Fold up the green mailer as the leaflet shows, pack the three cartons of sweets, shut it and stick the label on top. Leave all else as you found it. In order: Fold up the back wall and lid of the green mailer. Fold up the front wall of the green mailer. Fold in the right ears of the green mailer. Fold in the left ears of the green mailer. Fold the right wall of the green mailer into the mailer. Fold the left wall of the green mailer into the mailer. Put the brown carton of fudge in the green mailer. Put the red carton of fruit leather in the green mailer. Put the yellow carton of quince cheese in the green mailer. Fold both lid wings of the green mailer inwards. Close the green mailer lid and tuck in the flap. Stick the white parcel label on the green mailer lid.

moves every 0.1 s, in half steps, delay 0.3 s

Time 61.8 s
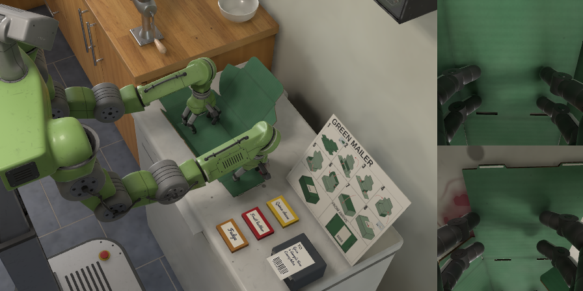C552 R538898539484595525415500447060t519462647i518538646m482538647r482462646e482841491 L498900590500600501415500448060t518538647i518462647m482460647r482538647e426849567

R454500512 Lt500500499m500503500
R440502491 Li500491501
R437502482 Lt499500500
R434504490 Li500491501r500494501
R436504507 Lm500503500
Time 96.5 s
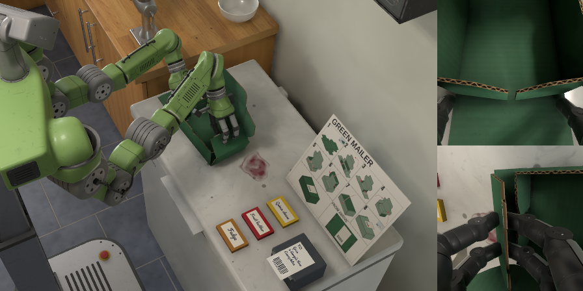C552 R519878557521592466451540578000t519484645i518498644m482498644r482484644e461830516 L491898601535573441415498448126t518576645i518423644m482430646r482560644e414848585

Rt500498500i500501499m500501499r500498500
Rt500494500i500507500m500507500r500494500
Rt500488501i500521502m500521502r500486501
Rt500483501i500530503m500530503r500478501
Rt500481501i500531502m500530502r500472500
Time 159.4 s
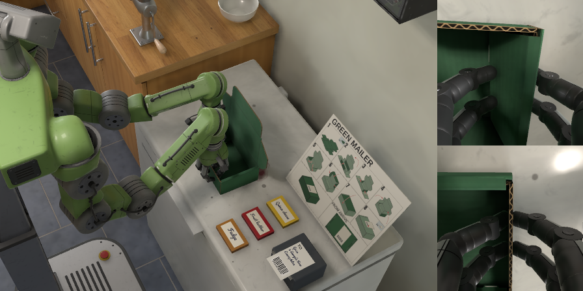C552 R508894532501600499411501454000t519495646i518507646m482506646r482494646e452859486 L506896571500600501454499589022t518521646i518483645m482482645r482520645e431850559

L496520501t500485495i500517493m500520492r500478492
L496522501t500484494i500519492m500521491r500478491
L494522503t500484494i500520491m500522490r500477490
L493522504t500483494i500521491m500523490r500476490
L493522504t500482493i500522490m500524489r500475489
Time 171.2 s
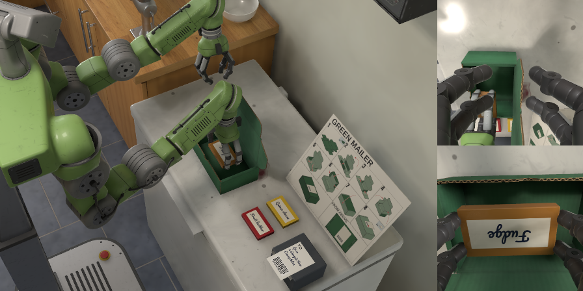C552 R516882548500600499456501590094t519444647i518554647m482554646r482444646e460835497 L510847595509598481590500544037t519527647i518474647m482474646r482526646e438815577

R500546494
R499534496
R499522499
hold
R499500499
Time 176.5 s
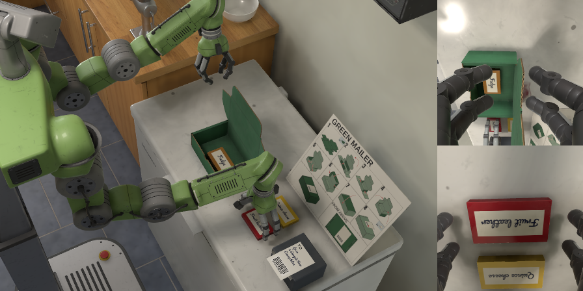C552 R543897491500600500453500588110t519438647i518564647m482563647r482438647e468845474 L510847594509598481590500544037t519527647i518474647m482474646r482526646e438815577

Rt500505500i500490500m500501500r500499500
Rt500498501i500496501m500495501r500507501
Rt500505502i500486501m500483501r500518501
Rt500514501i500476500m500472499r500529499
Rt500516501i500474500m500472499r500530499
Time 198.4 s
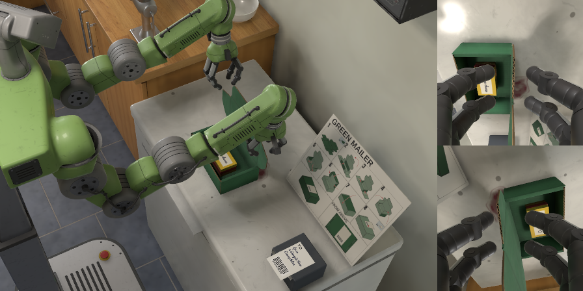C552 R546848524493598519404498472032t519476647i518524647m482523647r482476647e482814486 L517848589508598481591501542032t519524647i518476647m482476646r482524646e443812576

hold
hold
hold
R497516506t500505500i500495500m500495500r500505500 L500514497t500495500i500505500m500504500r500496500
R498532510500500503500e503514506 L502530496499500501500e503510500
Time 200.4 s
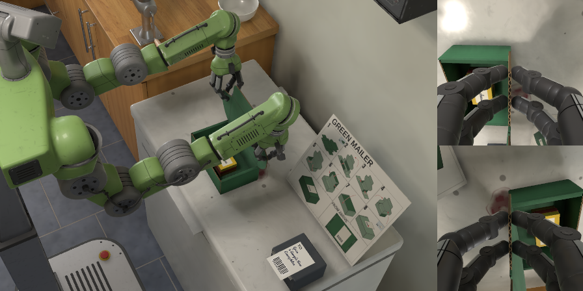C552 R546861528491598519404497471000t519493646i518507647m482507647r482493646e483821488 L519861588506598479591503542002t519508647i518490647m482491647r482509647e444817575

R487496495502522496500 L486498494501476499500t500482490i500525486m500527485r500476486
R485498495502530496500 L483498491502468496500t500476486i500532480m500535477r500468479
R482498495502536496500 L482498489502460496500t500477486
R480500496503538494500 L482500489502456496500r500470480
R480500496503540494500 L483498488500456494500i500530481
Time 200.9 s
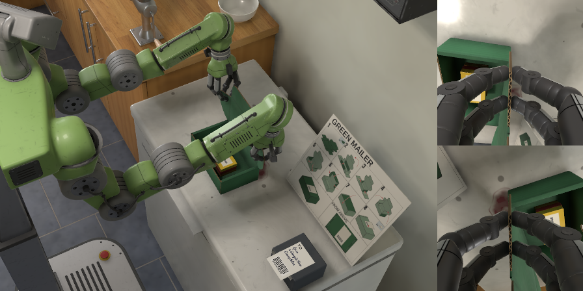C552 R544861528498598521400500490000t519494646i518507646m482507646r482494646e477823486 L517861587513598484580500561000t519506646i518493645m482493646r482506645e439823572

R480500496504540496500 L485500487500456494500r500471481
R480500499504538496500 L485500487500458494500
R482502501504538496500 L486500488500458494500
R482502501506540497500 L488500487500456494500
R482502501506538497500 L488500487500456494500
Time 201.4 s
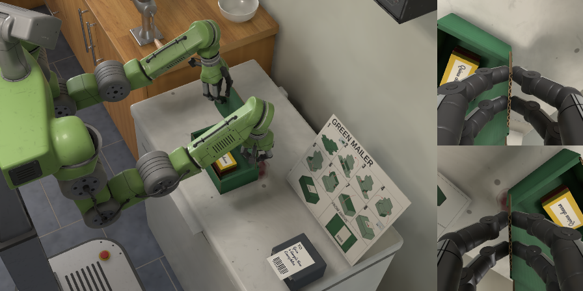C552 R540861527510597522404504527000t519494646i518506646m482507646r482494646e468829484 L513861583523597492549496587000t518506646i518494645m482493646r482505645e430829567

R482502501504538496500 L488502487499458493500
R482502501506538497500 L489502485499458493500
R483502502507536496500 L489500485499458493500
R484502504507536496500 L492502486498460491500
R484502504507536496500 L492502486498460491500
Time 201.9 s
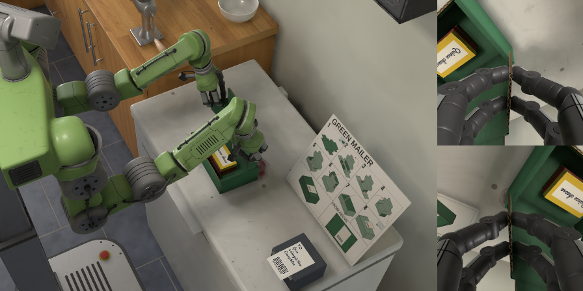C552 R536862528521595521418505557000t519494646i518506646m482507646r482494646e461832482 L511862580529596501515494599000t518506646i518494645m482493646r482505645e424832563

R486502505507536496500 L492502486498460491500
R486502505509536498500 L495500486496460493500
R486502505509536498500 L496502487496460493500
R487502507509536498500 L496502487498460491500
R487502507509536498500 L496502487496460490500
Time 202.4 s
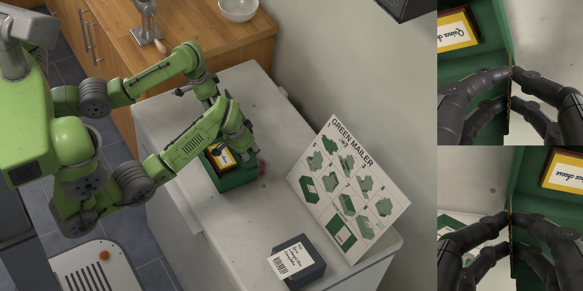C552 R533862529531593519444502583000t519494646i518506646m482507646r482494646e452835481 L510862576534593513473497596000t518506646i518494645m482493646r482505645e419836557

R488502505509532498500e492500500 L496502487495462491500e499510490
R493502504506520497500 L498500491497476494500
hold
hold
hold
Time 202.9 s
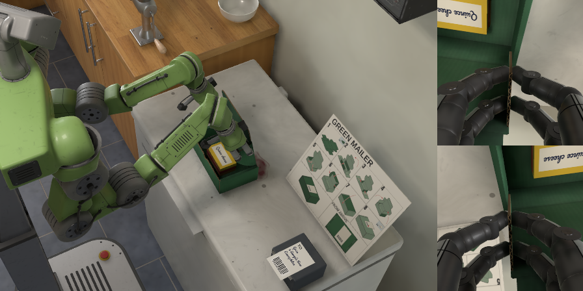C552 R530863531538591515469497595000t519494646i518506646m482507646r482494646e449836481 L510863573535591521445502583000t518506646i518494645m482493646r482505645e417837555

R493504495505500493500 L492502497502500493500
R485508492509502486500 L485506495506498486500
R479512489509502481500i500469479r500529481 L478512491511498479500
R476516489511500476500 L476514489512500475500
R476520486511496474500 L475518491512504475500
R478522488510494472500 L479518492514506476500
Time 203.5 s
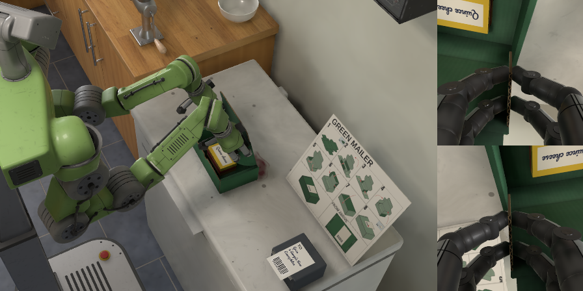C552 R529864530544588518470495595000t519494646i518506646m482507646r482494646e442841477 L508864572541588524443504582000t518506646i518494645m482493646r482505645e411843553

R482520489507490475500 L482518495516508479500
R486516491504490480500 L485514495515510484500t500477486i500529482m500534477
R492510494500494489500 L490506498
L496502498503502497500
Re510544507
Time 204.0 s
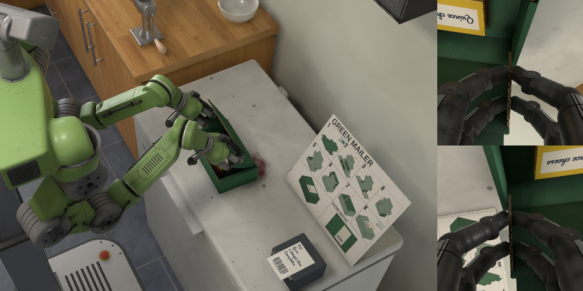C552 R524869528561574528464495593000t519494646i518506646m482507646r482494646e428851466 L503869570559574532449504586000t519506646i518493645m482493646r482505645e394854551

R499502499501500499500
hold
Re511528509
Re511530509 Le500498500
hold
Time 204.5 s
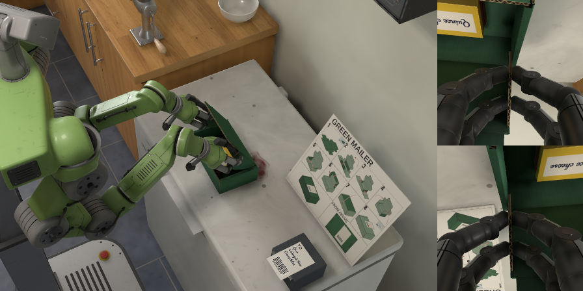C552 R524869527563572529462496592000t519494646i518506646m482507646r482494646e427853465 L503870570562572532451503587000t519506646i518493645m482493646r482506645e393854551

hold
hold
R499500499499496499500t500517490i500475485m500475485r500523487
R500500497496494498500t500506497i500491496m500491496r500508496
R500500497496492498500t500499500i500501500m500501500r500499500
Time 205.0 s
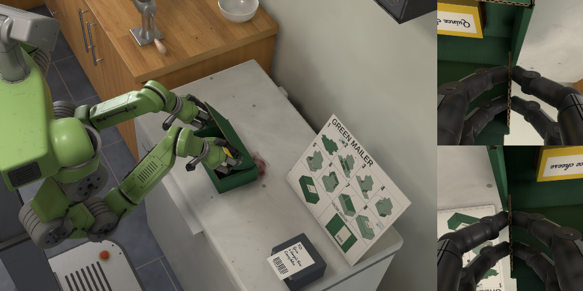C552 R524869527563572529462496592000t519494646i518506646m482507646r482494646e428856466 L503870570561572532451503587000t519506646i518493645m482493646r482506645e393854551

R499500499496492498500t500499500m500501500r500499500
R499502499t500499500i500502500m500501500r500499500
Rt500499500i500502500m500502500r500498500
Rt500495500i500506500m500506500r500495500
Rt500488500i500511500m500512500r500488500
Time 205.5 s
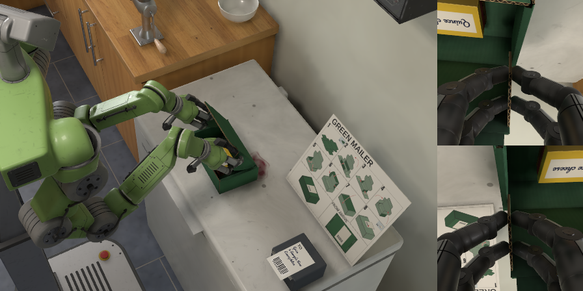C552 R524869527562572530457500590001t519491646i518508646m482509647r482492646e428857466 L503870570561572532451503587000t519506646i518493645m482493646r482506645e393854551

R497496500t500480499i500516500m500515500r500484500
R499498499502500496500t500486500m500513500r500486500
R499504499504496483500t500494500i500509500
R499510499505494470500
R497512497504494463500m500501500
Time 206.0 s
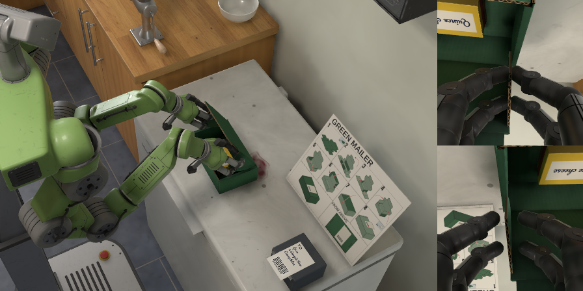C552 R524869527563572530457500590030t519475646i518521646m482522647r482479646e428857466 L503869570561572532451503587000t519506646i518493645m482493646r482506645e393854551

R497512497506494462500
R497514497507494461500
R497514497507494461500
R499520499506494462500
R500524500506494465500
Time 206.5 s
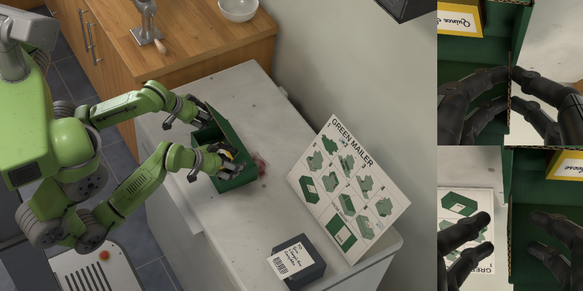C552 R525872526578550537453509588039t519473646i518527646m482527647r482473646e416864457 L503869570561572532451503587000t519506646i518493645m482493646r482506645e393854551

R501528501504494478500
R501528501
R501518501500500497500
hold
R499500499
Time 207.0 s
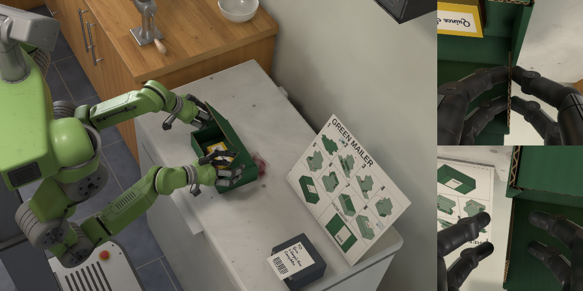C552 R525877527587527542452518586039t519473646i518527646m482527647r482473646e410867453 L503869570561572532451503587000t519506646i518493645m482493646r482506645e393854551

hold
Rt500502500i500498500m500497500r500502500
Rt500504500i500496500m500495500r500504500
R499500499t500504500m500495500
R500502497t500504500i500496500m500495500r500504500
Rt500504500i500496500m500495500r500504500
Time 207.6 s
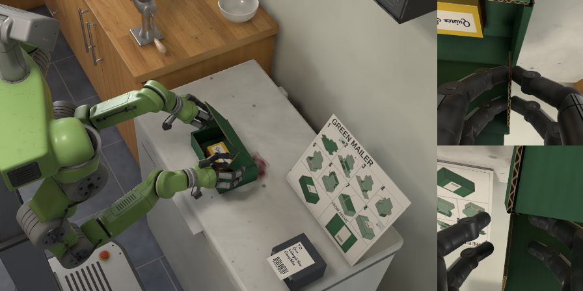C552 R525879527587526542453518586037t519474646i518526646m482526647r482474646e411868453 L503869570561572532451503587000t519506646i518493645m482493646r482506645e393854551

Rt500504500i500496500m500495500r500504500
Rt500504500i500496500m500495500r500504500
Rt500504500i500496500m500495500r500504500
Rt500504500i500496500m500495500r500504500
Rt500504500i500496500m500495500r500504500
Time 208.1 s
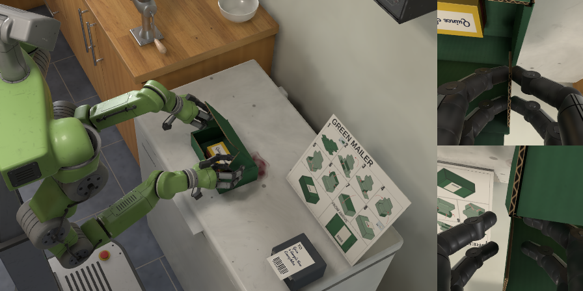C552 R526880526587526542453518586024t519480646i518520646m482518647r482480646e410868453 L503869570561572532451503587000t519506646i518493645m482493646r482506645e393854551

Rt500504500i500496500m500495500r500504500
Rt500504500i500496500m500495500r500504500
Rt500504500i500496500m500495500r500504500
Rt500504500i500496500m500495500r500504500
Rt500504500i500496500m500495499r500504500
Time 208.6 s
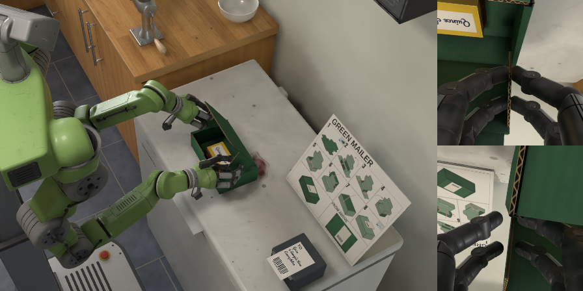C552 R526880526587526542453518586012t519487646i518515646m482511647r482486646e410868453 L503869570561572532451503587000t519506646i518493645m482493646r482506645e393854551

Rt500504500i500496500m500496499r500504500
Rt500504500i500496500m500499499r500502500
R499502499t500504500i500496500r500499500 Li500529483m500535476
R499506499t500501499i500496498m500495498r500505498
R499508499t500508496i500486493m500484493r500516493
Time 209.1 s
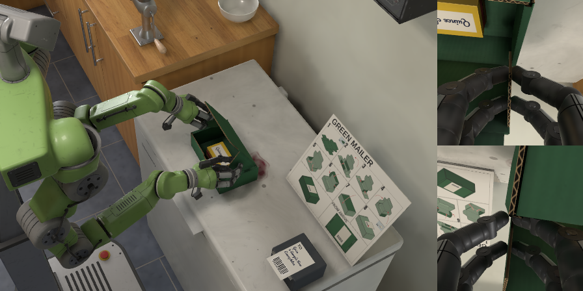C552 R526880526587526542453518586000t519493646i518509646m482507647r482490647e410868453 L503869570561572532451503587000t519506646i518493645m482493646r482506645e393854551

R499508499t500510494i500483491m500481491r500519491
Ri500485492m500483491r500517492
Rt500517490i500474485m500472483r500528484
Rt500521488i500469480m500467478r500533479
Rt500520488
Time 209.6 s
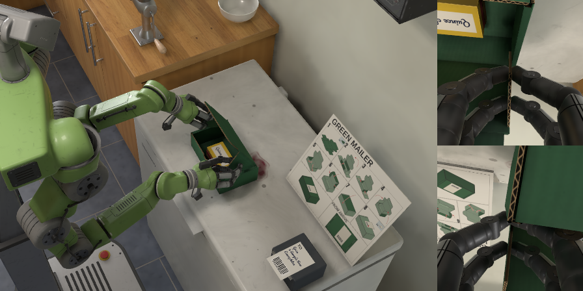C552 R526880527587525543453518586000t519495646i518507646m482505646r482491646e410868453 L503869570561572532451503587000t519506646i518493645m482493646r482506645e393854551

Lt500482490i500522488m500527483r500478487
Lt500494497i500508496m500510495r500492496
Lt500501500i500499500m500499500r500501500
Lt500501500i500499500m500499500r500501500
Lt500501500i500498500m500499500r500501500
Lt500501500i500498500m500499500r500502500
Lt500505499i500494500m500495499r500506499
Lt500513499i500488500m500488499r500512500
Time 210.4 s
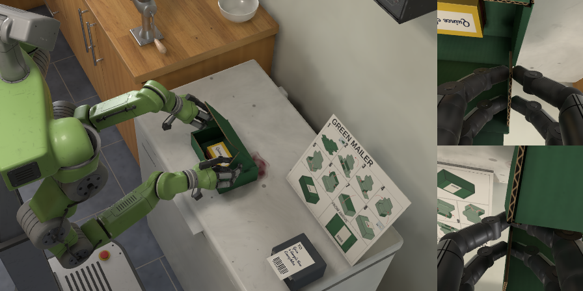C552 R526880527587525543453518586000t519496645i518506645m482504646r482491646e410868453 L503869570562572532451503587001t519509646i518492646m482490647r482508646e393854551

Lt500520499i500484501m500484500r500516501
Lt500524499i500481501m500482501r500519501
Lt500518501i500480501m500482501r500519501
Lt500514501i500480500m500482500r500519500
Lt500511501i500483500m500483500r500518500
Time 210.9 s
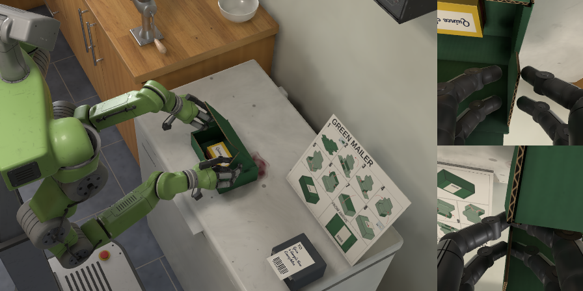C552 R526880527587525543453518586000t519496645i518506645m482504646r482491646e410868453 L503869570562572532451503587032t518526646i518478646m482478646r482521646e393854551

hold
hold
hold
hold
hold
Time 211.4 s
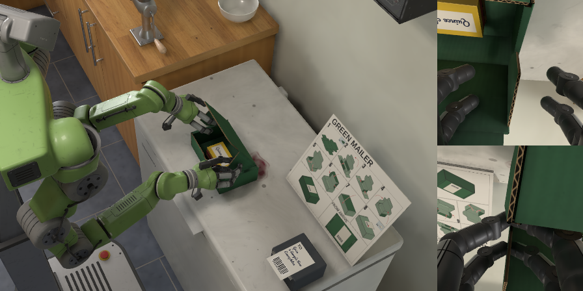C552 R526880527587525543453518586000t519496645i518506645m482504646r482491646e410868453 L503869570562572532451503587077t519547647i518453647m482454647r482546647e393854551

hold
L499498499
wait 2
L496496498
L481486491
L462474483500502500500
L451468491504510504500
L447470511509518510500
L454476542515532516500
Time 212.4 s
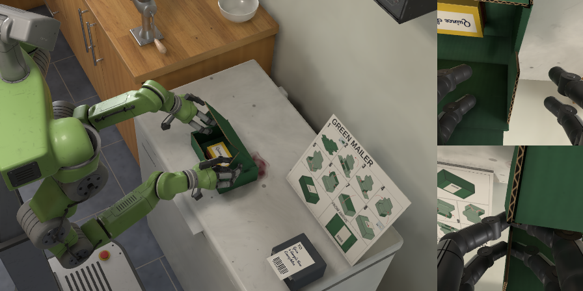C552 R526880527587525543453518586000t519496645i518506645m482504646r482491646e410868453 L500867569562572532451503587079t519547647i518453647m482453647r482547647e390854551

L465480565520544522500
L475480570523550525500
L485476563523550525500
L498470548523548525500
L513466534523548525500
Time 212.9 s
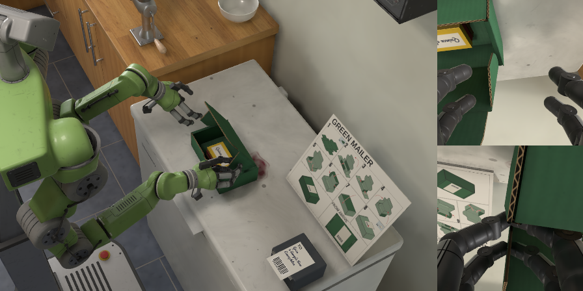C552 R526880527587525543453518586000t519496645i518506645m482504646r482491646e410868453 L488861578560576524478486597079t519547647i518452647m482453647r482547647e386851553

L525460521523550525500
L532456511523550525500
L537454507522548524500
L539454504522548524500
L542454502523548522500
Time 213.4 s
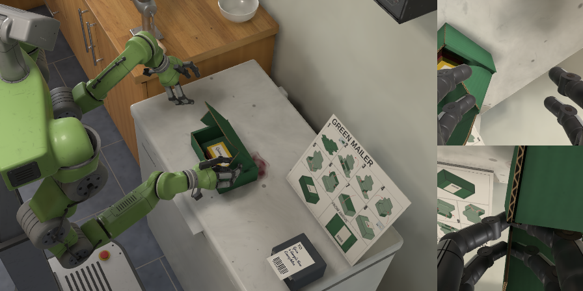C552 R526880527587525542453518586000t519496645i518506645m482504646r482491646e410868453 L490852588550585515530467590079t519547647i518452647m482453647r482548647e401841559

L546454493523548522500
L549456476522546521500
L554460458519542518500
L554472434512526510500
L550486416507512505500
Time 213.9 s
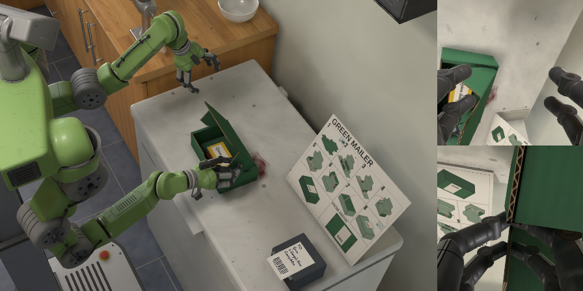C552 R526880527587525542453518586000t519496645i518506645m482504646r482491646e410868453 L502840588536592513573463557079t519547647i518452647m482453647r482548647e421825562

Re500498500 L545496410e538494462
L542500410
L539510415
L534518425
L529522437
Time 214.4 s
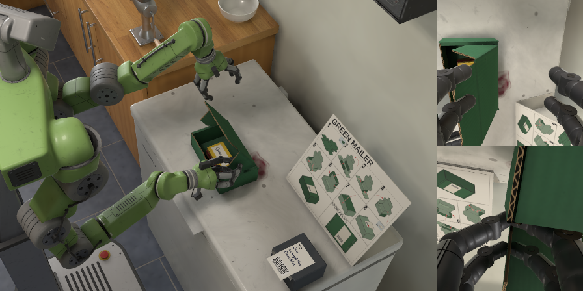C552 R526880527587525542453518586000t519496645i518506645m482504646r482491646e410868453 L516836568530594515585466541079t519547647i518452647m482453647r482548647e433819554

L522518450
L511510474
L502502490
hold
hold
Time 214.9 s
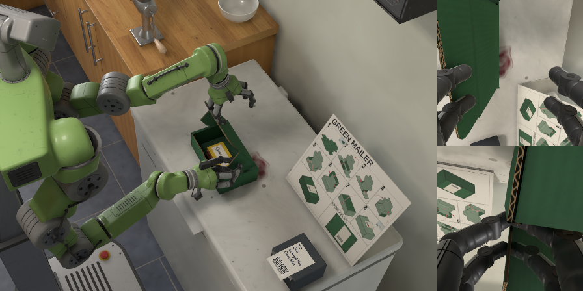C552 R526880527587525543453518586000t519496645i518506645m482504646r482491646e410868453 L524840551531594515585466541079t519547647i518452647m482453647r482548647e438819547

Re500488500 L493502498500502500500
L486506494500504500500
L485508492499504501500
L483512494498502504500
L485516495497500506500
